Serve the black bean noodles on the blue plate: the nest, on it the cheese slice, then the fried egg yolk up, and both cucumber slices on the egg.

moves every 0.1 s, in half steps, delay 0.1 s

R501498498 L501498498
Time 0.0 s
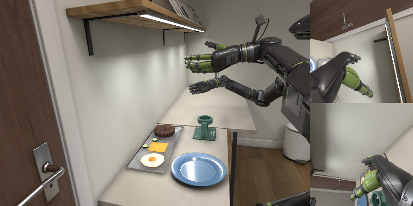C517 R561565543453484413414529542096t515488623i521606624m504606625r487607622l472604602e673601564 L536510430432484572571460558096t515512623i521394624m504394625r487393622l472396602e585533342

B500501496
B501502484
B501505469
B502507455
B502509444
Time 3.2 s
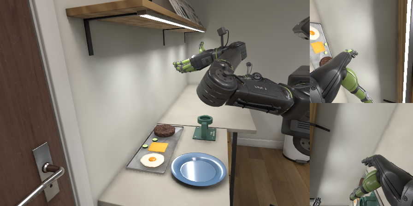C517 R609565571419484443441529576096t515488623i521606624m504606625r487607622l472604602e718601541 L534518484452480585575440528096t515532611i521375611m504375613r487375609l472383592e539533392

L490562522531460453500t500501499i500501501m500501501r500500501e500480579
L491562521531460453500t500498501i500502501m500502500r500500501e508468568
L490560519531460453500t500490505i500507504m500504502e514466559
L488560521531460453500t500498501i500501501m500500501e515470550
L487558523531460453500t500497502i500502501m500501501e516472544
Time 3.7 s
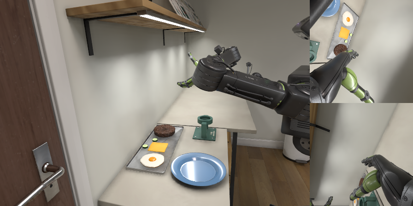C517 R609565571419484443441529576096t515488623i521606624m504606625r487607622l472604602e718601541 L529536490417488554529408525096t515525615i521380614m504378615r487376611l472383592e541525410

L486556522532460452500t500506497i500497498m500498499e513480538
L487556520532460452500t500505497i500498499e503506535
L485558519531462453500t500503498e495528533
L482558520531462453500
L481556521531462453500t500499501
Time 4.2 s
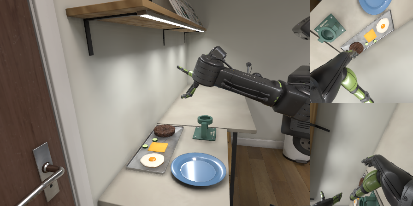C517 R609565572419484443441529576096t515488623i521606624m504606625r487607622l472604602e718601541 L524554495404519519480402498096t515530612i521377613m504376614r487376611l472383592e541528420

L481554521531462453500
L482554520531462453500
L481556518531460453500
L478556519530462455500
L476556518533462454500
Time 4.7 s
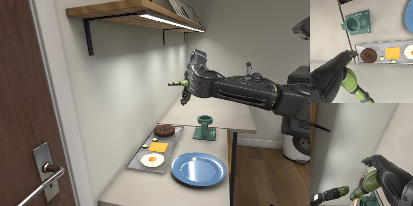C517 R609565571419484443441529576096t515488623i521606624m504606625r487607622l472604602e718601541 L520572500419559495449426457096t515530613i521377613m504376614r487376611l472383592e539540423

L477556516533462454500
L476556515530462455500
L474558514530460455500
L474558514533460454500
L475558512533462454500
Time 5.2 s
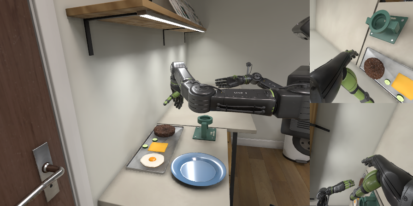C517 R609565571419484443441529576096t515488623i521606624m504606625r487607622l472604602e718601541 L514590505456589493449469420096t515530613i521377613m504376614r487376611l472383592e537554420

L475558510531462453500
L473562508530462455500
L475564510523472469500
L475568510510488488500
L479562510
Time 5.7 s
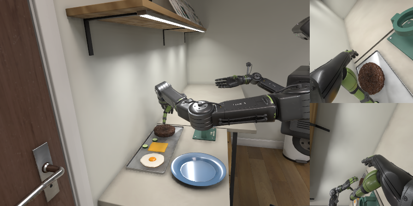C517 R609565571419484443441529576096t515488623i521606624m504606625r487607622l472604602e718601541 L508608509488599506469502405096t515530613i521377613m504376614r487376611l472383592e537567418

L483548508
L491528503
hold
L499498497
hold
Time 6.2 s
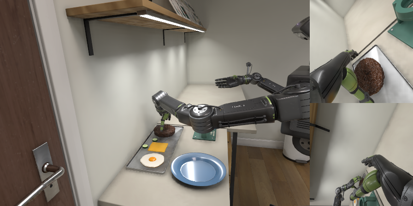C517 R609565571419484443441529576096t515488623i521606624m504606625r487607622l472604602e718601541 L506615510487599506469502405096t515530613i521377613m504376614r487376611l472383592e539570421

hold
hold
L501496498
L502494497
hold
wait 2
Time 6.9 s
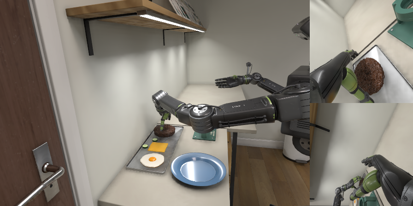C517 R609565571419484443441529576096t515488623i521606624m504606625r487607622l472604602e718601541 L506615510487599506469501405096t515530613i521377613m504376614r487376611l472383592e538570420

L494520501i500501500r500502501l500499499
L491540503501500498500t500495503i500503502m500502501
L494548501t500498501i500502502m500502502
L498542499t500494504i500503502m500502501
L501532498t500501500i500499500m500499500
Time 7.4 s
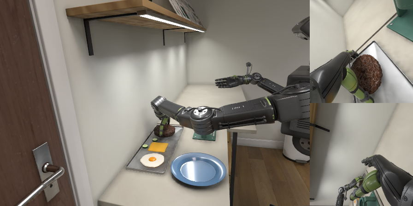C517 R609565571419484443441529576096t515488623i521606624m504606625r487607622l472604602e718601541 L504625511488599506469502405096t515527615i521379615m504378615r488378612l472383592e540574423

L501522498t500495502i500503501m500502500r500505504l500503503
Lt501500500i500504503m500504504l500505504
L501498498t500493504i500511507m500511507r500510507l500505505
L501494498t500488506i500502501m500501500r500503502l500501501
L499494497t501476508i500510503m500505500r500503502l500502501
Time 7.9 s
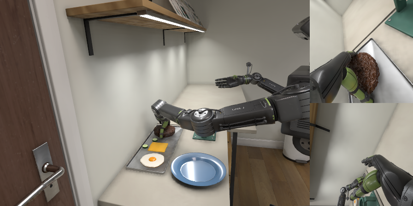C517 R609565571419484443441529576096t515488623i521606624m504606625r487607622l472604602e718601541 L504627511488599506469502405096t514523617i521386619m504385620r488386618l472388597e540575424

L499494497t502462508i499517505m500507501r500501501l500502502
L501494498t502462506i499519506m500510503r500502501
L503498499t502467503
L503502499t502471501i500513504m500507503r500503501l500503502
Lt502469500i500517504m500511504r500508503l500507505
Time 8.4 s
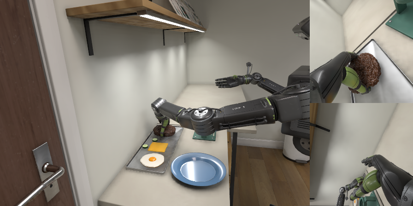C517 R609565571419484443441529576096t515488623i521606624m504606625r487607622l472604602e718601541 L504625511487599505469501405085t514496624i520399623m504393621r488388619l472391599e540574424

Lt502472500i500516504r500508503
Lt502473500i500515504m500509503r500507502l500505503
L501506498t503473500i500516504m500509503r500507501l500505503
L501506498t503474499m500508502
Lt503474497i500516501m500512500r500505500l500503502
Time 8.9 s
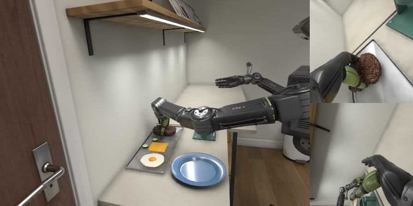C517 R609565571419484443441529576096t515488623i521606624m504606625r487607622l472604602e718601541 L504624511487599506469502405065t514485627i520407628m504402626r488398621l472399604e540574424

Lt503473494i500519499r500508500l501505503
Li500517499
Lt503476493i500516498m500508499r500507500l500505502
Lt504468487i500528494m500522497r500511500l500507502
Lt504474490i500523495m500519498r500520500l500515502
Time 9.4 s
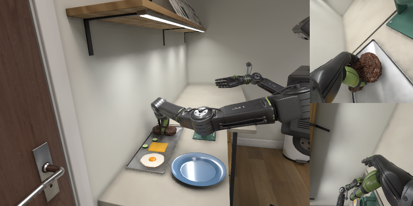C517 R609565571419484443441529576096t515488623i521606624m504606625r487607622l472604602e718601541 L504625511487599506469502405044t514474625i520418626m504412625r488406621l473409608e540574424

Lt502484494i500516497r500520500l500515501
Lt500494498i500510498m500509499r500518500l500514499
Lt499502501i501505500m500505500r500501500
Lt498507501i501501500m500502500r500501500l500505500
L500500493t499500500i501503500m500503500r500501500
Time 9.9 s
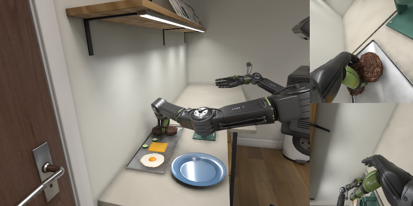C517 R609565572419484443441529576096t515488623i521606624m504606625r487607622l472604602e718601541 L505625511487599506469502405043t516480624i521423625m504421625r487418622l472425609e540574424

L499496494t499491499i500507500m500505500r500501500
L499478494500498500500t500486498i500508499r500502500
L500454493m500505499
L506434480500496500500
L515426462501494498500
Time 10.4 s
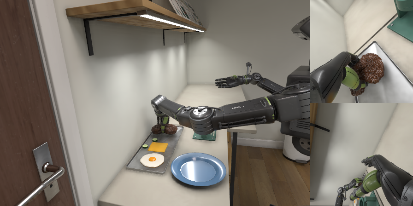C517 R609565571419484443441529576096t515488623i521606624m504606625r487607622l472604602e718601541 L505617509487599505471501404042t516481624i521425625m504423625r487419622l472426610e538571420

L524444434501494498500
L530472412500494500500
L532490401500492500500
L534496398500492500500
L534498401501492498500
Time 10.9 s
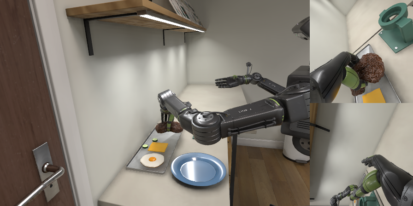C517 R609565571419484443441529576096t515488623i521606624m504606625r487607622l472604602e718601541 L512610486486599505477502403040t517480624i521425625m504423625r487419622l472426610e537569391

L536500399499492497500
L534498401498492499500i500506499
L536498402500494500500
L536498399500494500500r501502499l500502500
L534498401498492499500
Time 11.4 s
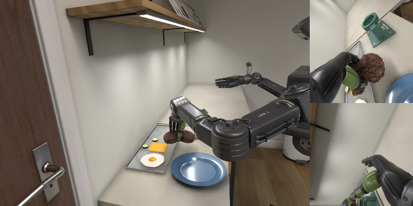C517 R609565571419484443441529576096t515488623i521606624m504606625r487607622l472604602e718601541 L522610458486599504484502401039t517479624i521426625m504424625r487420622l472426610e547563362

L533498402499492497500
L534498401499492497500
L536500402498492499500r500501500
L536504402500492500500
L529518416500494500500m500503500
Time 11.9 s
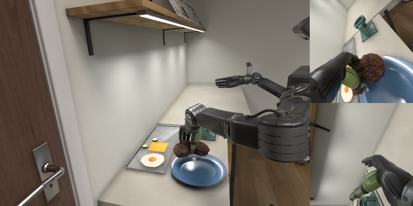C517 R609565571419484443441529576096t515488623i521606624m504606625r487607622l472604602e718601541 L532611431486599503492502400038t517478624i521426625m504424625r488420621l472427610e567547340

L523536436498494499500
L514548461t499490498
L505548484m500503499
L501532498
L500512500
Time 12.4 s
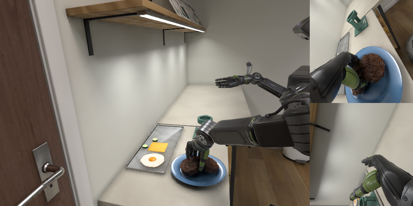C517 R609565571419484443441529576096t515488623i521606624m504606625r487607622l472604602e718601541 L535622421486599502495502400037t516478624i521426625m504425625r488420621l472428610e571543337

hold
hold
Lm500503500
Lt499498500i500499500m500497500r500496501l500495500
Lt499518502i500482501m500481501r500483500l500483498
Lt499534498i500468497m500471499r500472498l500470493
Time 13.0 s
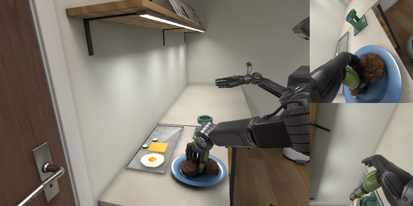C517 R609565571419484443441529576096t515488623i521606624m504606625r487607622l472604602e718601541 L535622421487599502495502400045t515480625i521422626m504420626r488415622l472421610e571543337

Lt500538495i500468496m500469497r500480498
Li500478495m500479496r500483496l502485494
Ll500491494
Ll500493495
hold
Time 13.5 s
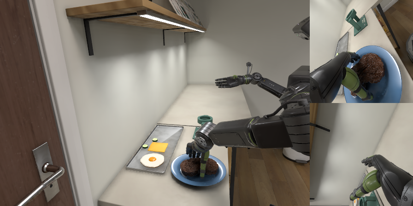C517 R609565571419484443441529576096t515488623i521606624m504606625r487607622l472604602e718601541 L535622421487599502495502400096t515518620i521388621m504388622r488388618l472393600e571543337

Lr500499500
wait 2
L500496500
L500494500
L501492503
L502488501
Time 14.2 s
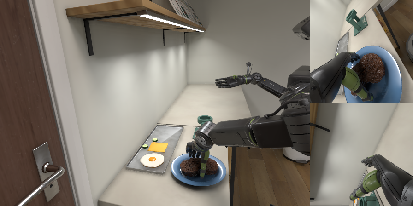C517 R609565571419484443441529576096t515488623i521606624m504606625r487607622l472604602e718601541 L535621421486599502495502400096t515518620i521388621m504388622r488387618l472390598e572543337

L500482500
L500470500e514500490
L502456501
L502446501
L500444500
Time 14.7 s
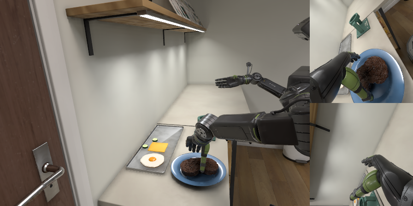C517 R609565571419484443441529576096t515488623i521606624m504606625r487607622l472604602e718602541 L535612421486599502495502400096t515518620i521388621m504388622r488387618l472390598e575542335

L500460500
L500484500
hold
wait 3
L501500503
hold
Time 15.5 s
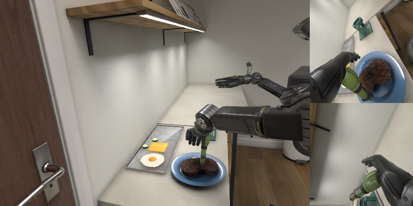C517 R609565571419484443441529576096t515488623i521606624m504606625r487607622l472604602e718601541 L535607421487599502495502400096t515518620i521388621m504388622r488387618l472390598e576541335

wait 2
Li500501500m500503500
Lt500498501i498502501m500525500r500514503l500503502
Lt500496502i496504502m500553486r500549495l501524509
Lt500493504i495505503m501560463r501566472l506559498
Lt500495503m502542458r502555448l507566470
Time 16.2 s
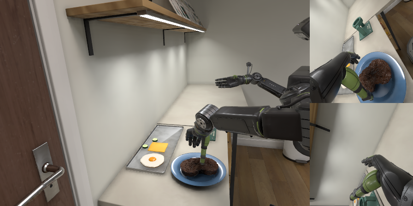C517 R609565571419484443441529576096t515488623i521606624m504606625r487607622l472604602e718601541 L535607421487599502495502400092t515516621i518391622m504427616r487420619l473404605e576541335

Li498503501r502525454l504545456
Lr501506478l502514464
Lm500502493l501501487
Lm500501495r500500498
Lr500500498l501500498
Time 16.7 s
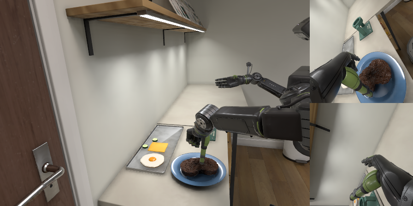C517 R609565571419484443441529576096t515488623i521606624m504606625r487607622l472604602e718601541 L535607421487599502495502400071t515512623i515395624m506456577r490460570l479462563e576541335

L490500512501502503500t500489501i500518502r500500496l500499497
L474500533r500500498l500499497
L459500552501504506500t500486501i500515501
L450502565501508510500t500488500i500511500
L447502570501510513500t500488500i500511500
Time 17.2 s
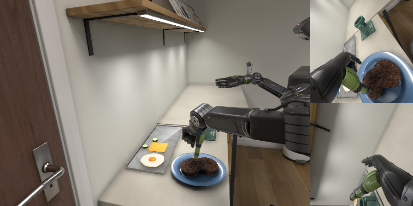C517 R609565571419484443441529576096t515488623i521606624m504606625r487607622l472604602e718601541 L528607430483599503492502400049t515499625i515413626m506457575r490460566l479461560e565548341

L442502574503510514500t500487500i500504500
L442500574503508514500t500495500i500504500
L440500576503508514500t500497500e444544566
L442500574503510514500t500498500e451538571
L442500574502510516500t500497500e455532571
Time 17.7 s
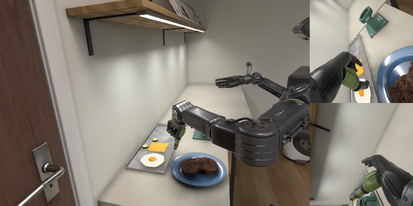C517 R609565571419485443441529576096t515488623i521606624m504606625r487607622l472604602e718601541 L511608451472596507483502402032t515487625i515422626m506457575r490460566l479461560e549562359

L444506573500508514500t500495499i500507499m500500499r500500499l500500499
L445508572503508514500t500498500i500501500r500499500l501500500
L453522560503510514500r500499500
L464542543501508513500r500500501
L479550525502506508500
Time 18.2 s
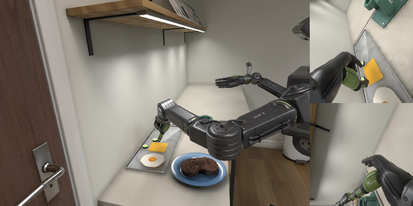C517 R609565571419484443441529576096t515488623i521606624m504606625r487607622l472604602e718601541 L496613470462592511474501404028t515483624i515424626m506457574r490459566l479461560e541570377

L493544507m500500501
L500530500
L501512498
hold
hold
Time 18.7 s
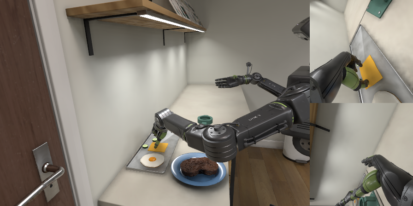C517 R609565571419484443441529576096t515488623i521606624m504606625r487607622l472604602e718601541 L494622472460591512472501404028t515483625i515423626m506457575r490460567l479461560e541573379

hold
hold
hold
L502496497
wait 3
L502510501
L503520502
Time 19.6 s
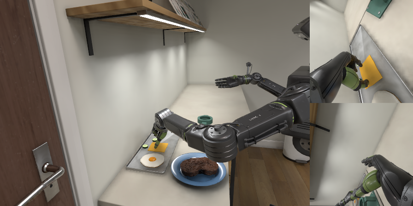C517 R609565571419484443441529576096t515488623i521606624m504606625r487607622l472604602e718601541 L494622472460591513472501404028t515483625i515423626m506457575r490460567l479461560e541573379

L502524501499498502500
L500520500
L502518497
Lt501495500i500506500
Lt501495500
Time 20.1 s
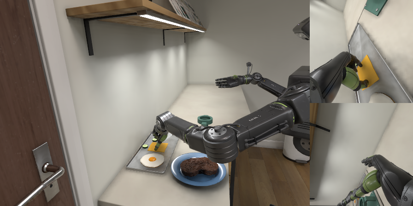C517 R609565571419484443441529576096t515488623i521606624m504606625r487607622l472604602e718601541 L494625472458590512473500404028t514484624i515423626m506457575r490460567l479461560e541574379

L499516497499502497500
L499516497t502495500i501507500
Lt502495500i501507499
Li501508499
Lt502499500i501504499
L499516497t502493499i501509499m500500499r500500499l500500499
Lt503486498i502515497m500500497r500500497l500500497
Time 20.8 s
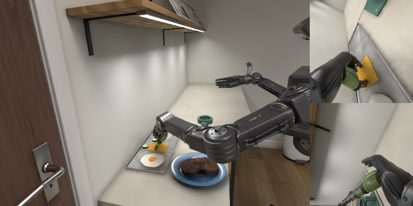C517 R609565571419484443441529576096t515488623i521606624m504606625r487607622l472604602e718601541 L494625472459590513473501404026t513483624i514426625m506457574r490460566l479461560e541574379

L499516497t504481497i503520496
Lm500500497r500500497
Lt503487497i502514496m500500497r500500497l501500497
Lt502491498i501510497m500500497
Lt502492498i501508498m500500497r500500497
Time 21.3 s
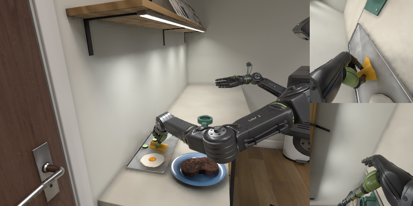C517 R609565571419484443441529576096t515488623i521606624m504606625r487607622l472604602e718601541 L494625472459590513472501404000t514465621i517444622m506457569r490460562l479461555e541574379

Lm500500497r500500497l500500498
Lt502493499i501507499m500500497l500500498
Li501507498m500500497r500499497l500500498
Lt502492498i501508498l500499498
Lt502491497i501509497m500499498
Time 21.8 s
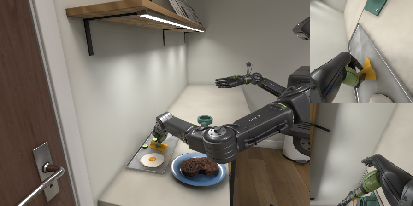C517 R609565571419484443441529576096t515488623i521606624m504606625r487607622l472604602e718601541 L494625473459590513472501404000t514463622i517447622m506457564r490459557l479460552e541574379

Lr500499499
Lt502490497m500499499l500499499
Lm500499499r499499499
Li501509497m500499499r499499499l500499499
Lr499499499
Li502510497r500498499
hold
Lt503489497
L499512494t502490497i501509497
L500504493t502492498i501507498
L501490496t502493498i501506498
L501470496498506499500t502494499i501505499
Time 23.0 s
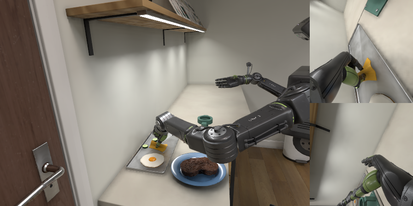C517 R609565571419484443441529576096t515488623i521606624m504606625r487607622l472604602e718602541 L494625472459590512472501404000t514464623i517448624m506455562r490457556l478459551e541574379

L503450495498514499500t501495499i500503499
L510438485498524499500t501498500i499500500m500500501r500501501l500500501
L519436472498532499500m500500503r500501503l501501502
L529450457498534499500m500501504l501501503
L539468444497536498500i500501500m500501504r500501503
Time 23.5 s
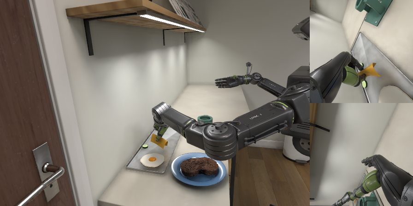C517 R609565571419484443441529576096t515488623i521606624m504606625r487607622l472604602e718601541 L497611468463591519454500411000t515464624i516446624m506455564r490458557l478459552e541569375

L544482438498538496500i500502500
L545490436498536496500t501497499i501503499m500500501
L546494437497536498500t501496499i501504499m500499499r500500499
L546494437497538498500t501495499i501505499l500499499
L546494437498536496500t500495499m500500498r500499498
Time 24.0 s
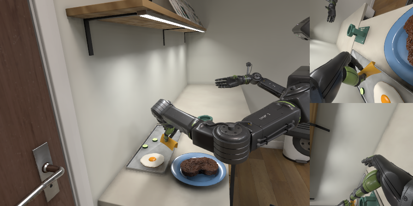C517 R609565571419484443441529576096t515488623i521606624m504606625r487607622l472604602e718601541 L509608452473592528426499433000t516464624i517447624m506456567r490458559l479460554e546565364

L546494437498536496500
L545496436497538498500t500494498i500505498l500500499
L544496438497538498500t500493498
L545496439497536498500
L545494439497536498500
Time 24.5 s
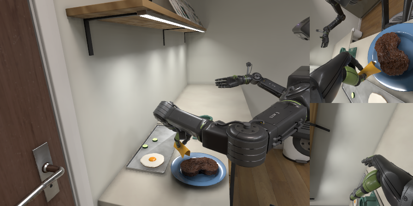C517 R609565571419484443441529576096t515488623i521606624m504606625r487607622l472604602e718601541 L522606435486593534407499462000t516464624i517447625m506456565r490458558l478459552e551561355

L545496439498536496500
L542500444498532496500
L533508454497520498500
L523516469t500495499i501504499
L512512486t500496499l501500501
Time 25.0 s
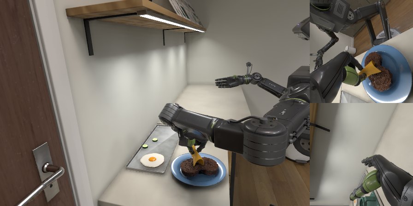C517 R609565571419484443441529576096t515488623i521606624m504606625r487607622l472604602e718601541 L533607421496594535401501487000t516464624i516447625m506456565r490458558l478459552e557555348

Lt499497499i500503499m500500501r500501501
Li500503499m500500502r500501502l501501502
hold
Lm500500502
Lt500496499r500500501l500500501
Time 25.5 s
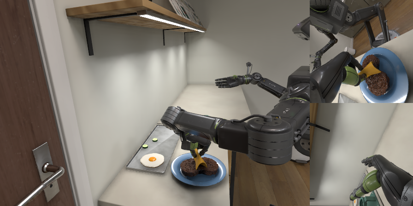C517 R609565571419484443441529576096t515488623i521606624m504606625r487607622l472604602e718601541 L534608420497594534401501487000t516464624i516447625m506456567r490459559l479460554e557555348

hold
hold
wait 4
Lt499498500i500501500m500500501
Lt499509501i499489501m500500502r500500502l500500502
Lt499523501i498474501m500499503r499500503l500500503
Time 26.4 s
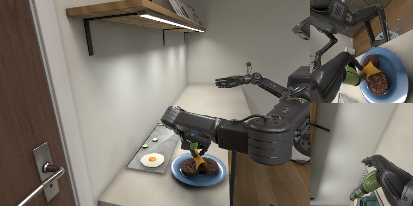C517 R609565571419484443441529576096t515488623i521606624m504606625r487607622l472604602e718601541 L534608420497594534401501487000t515464624i516446625m506456568r490459560l479460555e557555348

Lt500527500i499469500m500499504r499499503
Lm500500502r500500502
Lt500510499m500501503r500500502l500500501
hold
Lr500501501l500500501
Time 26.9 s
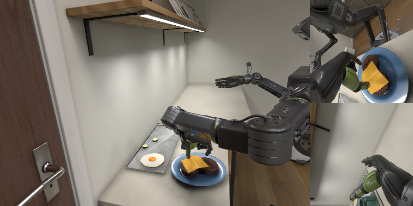C517 R609565571419484443441529576096t515488623i521606624m504606625r487607622l472604602e718601541 L534608420497594534401501487041t515491624i515414626m507456573r490458564l478460558e557555348

Lt500501500r500501501
Ll501501501
Lr500501501
hold
L502496501t500503500i500497500
L502488501
L500484500
hold
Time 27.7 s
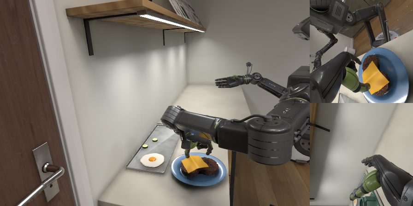C517 R609565571419484443441529576096t515488623i521606624m504606625r487607622l472604602e718601541 L534607420497594534401501487046t515495624i515411626m507456574r490460566l479461559e557555348

hold
hold
L480500513500488500500t500502500i500498500
L457500525502476501500
L450500529502470501500i500498500
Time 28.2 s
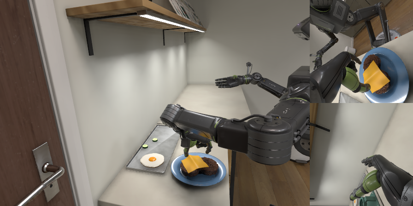C517 R609565571419484443441529576096t515488623i521606624m504606625r487607622l472604602e718601541 L530606422494594534402501481048t515496624i515410626m507456574r490460566l479461559e556557350

L450500529502466501500
L450500529502464504500
L451500527502464504500
L451500527502464504500
L451500527503462502500
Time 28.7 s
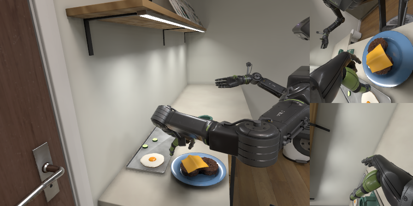C517 R609565571419484443441529576096t515488623i521606624m504606625r487607622l472604602e718601541 L515607429482593531413500450049t515497624i515409626m507456574r490460566l479461559e552560354

L451498527503462502500
L450498529501464503500
L451500530501464503500e490504515
L451502530503464502500
L452508526503464502500
